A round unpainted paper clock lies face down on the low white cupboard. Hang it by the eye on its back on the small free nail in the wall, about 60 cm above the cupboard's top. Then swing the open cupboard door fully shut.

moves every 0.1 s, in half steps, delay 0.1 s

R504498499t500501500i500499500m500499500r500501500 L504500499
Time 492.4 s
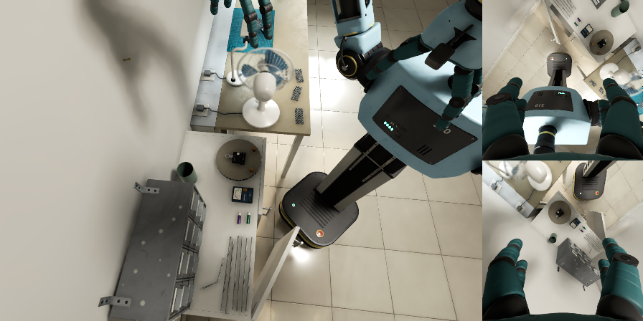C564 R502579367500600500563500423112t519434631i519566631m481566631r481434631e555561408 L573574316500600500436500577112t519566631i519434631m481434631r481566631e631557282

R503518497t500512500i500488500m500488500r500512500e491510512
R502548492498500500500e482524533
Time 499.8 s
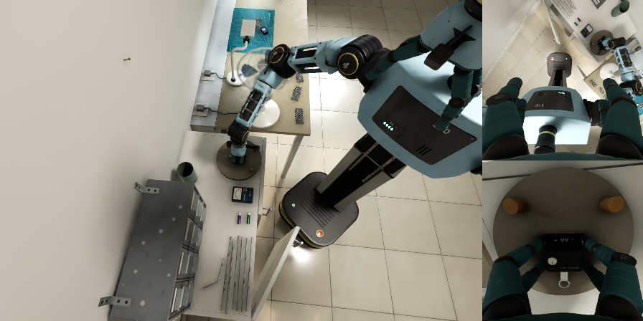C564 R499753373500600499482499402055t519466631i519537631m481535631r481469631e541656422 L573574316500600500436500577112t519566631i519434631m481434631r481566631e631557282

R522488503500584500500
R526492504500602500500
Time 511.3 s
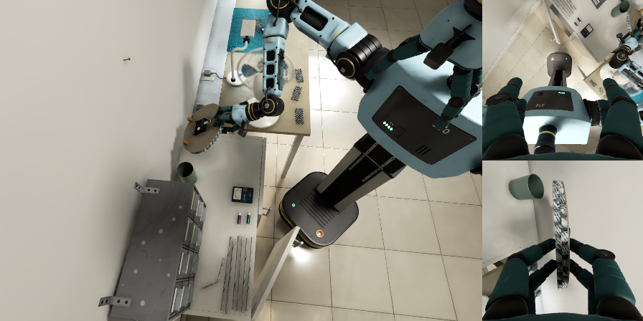C564 R479683377416554508446416504010t519484630i519511631m481511631r481485630e536606431 L573574316500600500436500577112t519566631i519434631m481434631r481566631e631557282

R434324492495502468500
R434324490493502468500
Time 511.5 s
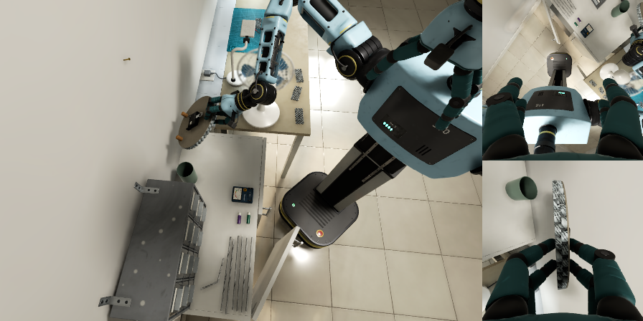C564 R473670376422562509438422505010t519484630i519511631m481511631r481485630e540592429 L573574316500600500436500577112t519566631i519434631m481434631r481566631e631557282

R435324489493502468500
R435328487493500468500
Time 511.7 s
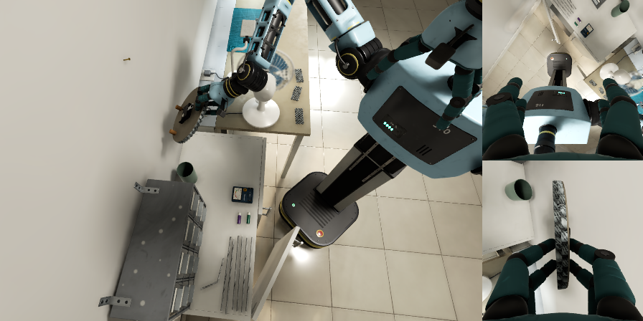C564 R468657376428569509431428506010t519484630i519511631m481511631r481485630e545584428 L573574316500600500436500577112t519566631i519434631m481434631r481566631e631557283

R442342484495498470500
R452362486496498472500
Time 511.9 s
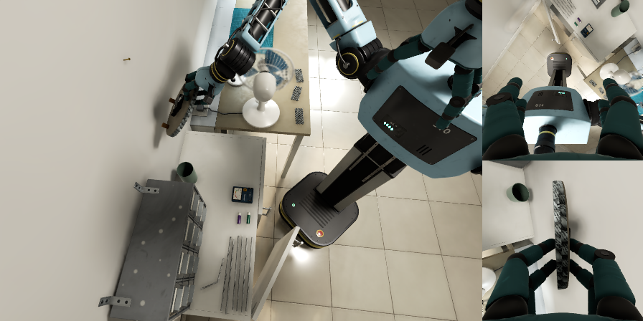C564 R461640375436577508424436508010t519484630i519511631m481511631r481485630e546579425 L573574316500600500436500577112t519566631i519434631m481434631r481566631e631557283

R466394488497498479500
R477424492497498485500
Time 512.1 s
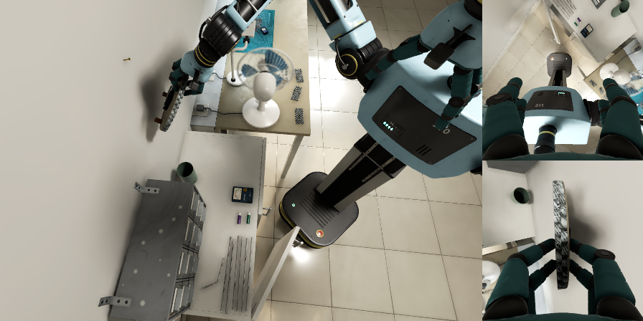C564 R458632374441581507420441508010t519484630i519511631m481511631r481485630e545579423 L573574316500600500436500577112t519566631i519434631m481434631r481566631e631557283

R489454495
Rt500511496i500480490m500480490r500518493
